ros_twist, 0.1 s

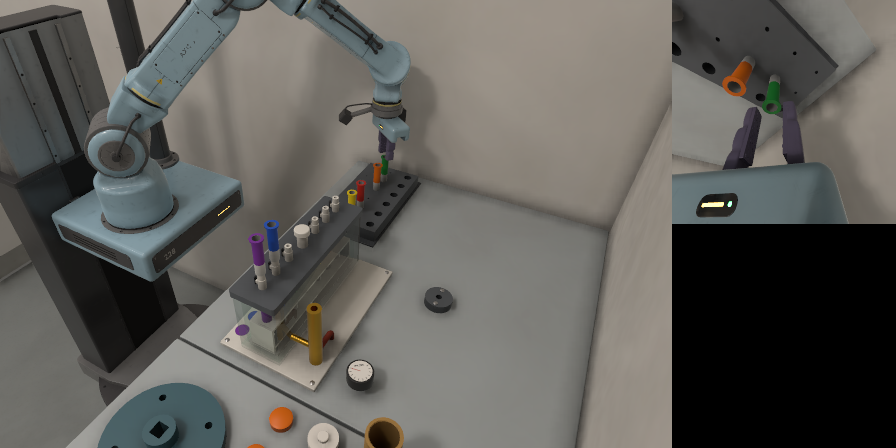R 492 362 932, 0 0 -100, -76 65 0, 27. Camera 857 -538 1464, -38 69 -62, 88 48 0

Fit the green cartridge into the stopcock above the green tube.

twist: {linear: {x: 0.009, y: -0.011, z: -0.041}, angular: {x: 0.00, y: 0.00, z: 0.00}}
gripper: {position: 0.027}
